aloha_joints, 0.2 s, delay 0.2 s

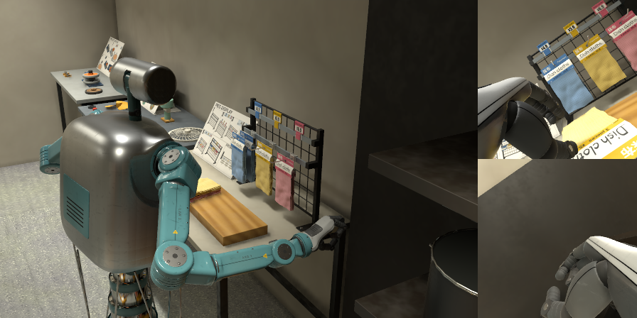R joints -49 40 50 116 22 7 38, 378 -565 263, 81 -14 -57, 56 -10 82, 6, tips 18 32 107, 18 62 108, 6 43 74. L joints -32 50 10 118 8 0 48, 425 344 129, 60 -28 -75, -77 7 -64, 40, tips 15 -19 124, 21 -74 126, 4 -74 126. Torso joints 295. Base. Camera -649 -1353 1005, 59 71 -37, 77 -64 0
[-0.552, 0.866, 0.176, 2.068, 0.134, 0.006, 0.832, 0.41, 0.015, -0.019, 0.124, 0.021, -0.074, 0.126, 0.004, -0.074, 0.126, -0.854, 0.695, 0.869, 2.029, 0.393, 0.120, 0.658, 0.06, 0.018, 0.032, 0.107, 0.018, 0.062, 0.108, 0.006, 0.043, 0.074, 0.295, 0.000, 0.000, 0.000]

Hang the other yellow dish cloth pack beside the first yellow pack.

[-0.614, 0.674, 0.162, 1.928, 0.053, 0.271, 0.725, 0.41, 0.015, -0.019, 0.124, 0.021, -0.074, 0.126, 0.004, -0.074, 0.126, -0.853, 0.695, 0.869, 2.030, 0.392, 0.117, 0.657, 0.06, 0.018, 0.031, 0.107, 0.018, 0.061, 0.107, 0.006, 0.043, 0.074, 0.295, 0.000, 0.000, 0.000]
